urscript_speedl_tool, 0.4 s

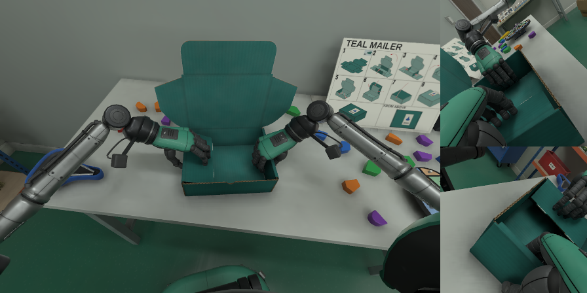R 157 486 313, 0 100 2, -97 1 -25, 4, tips 16 37 124, 21 58 125, 4 55 124, -12 52 121, -27 55 109. L -69 443 296, 25 97 1, -97 25 -7, 55, tips 15 -15 124, 21 -84 126, 4 -86 125, -13 -81 121, -27 -82 109. Base. Head -13 44. Camera 509, 2 78 63, 100 -3 0

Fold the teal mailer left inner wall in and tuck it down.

speedl(in_tool([0.000, 0.000, 0.000, 0.00, 0.00, 0.00]), a=5) # right
rq_move(255) # right
set_thumb([0.000, -0.002, 0.002]) # right
set_index([0.000, 0.000, 0.000]) # right
set_middle([0.000, 0.000, 0.000]) # right
set_ring([0.000, 0.000, 0.000]) # right
set_little([0.000, 0.000, 0.000]) # right
speedl(in_tool([0.000, 0.012, 0.025, -0.32, 0.01, 0.00]), a=5) # left
rq_move(137) # left
set_thumb([0.000, -0.016, -0.003]) # left
set_index([0.000, 0.009, 0.000]) # left
set_middle([0.000, 0.005, 0.000]) # left
set_ring([0.000, 0.003, 0.000]) # left
set_little([0.000, 0.001, 0.000]) # left
set_base([0.000, 0.000, 0.000])
set_head([0.00, 0.00])
